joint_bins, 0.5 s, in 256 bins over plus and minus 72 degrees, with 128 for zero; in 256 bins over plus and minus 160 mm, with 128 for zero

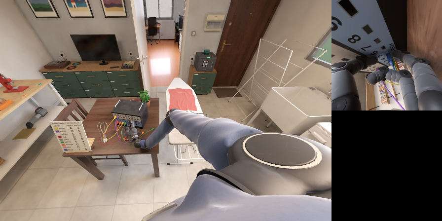R joints 57 16 -135 58 64 -52 -62, 971 -136 820, 100 0 -3, -3 54 -84, 10, tips 0 -34 162, 15 22 178, -15 -25 119. Torso joints 916. Base. Camera 127 -49 1737, 61 -39 -69, -54 -84 0

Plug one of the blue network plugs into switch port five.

121 138 145 144 137 137 129 7 128 136 134 128 128 128 128 128 128 128 128 128 128
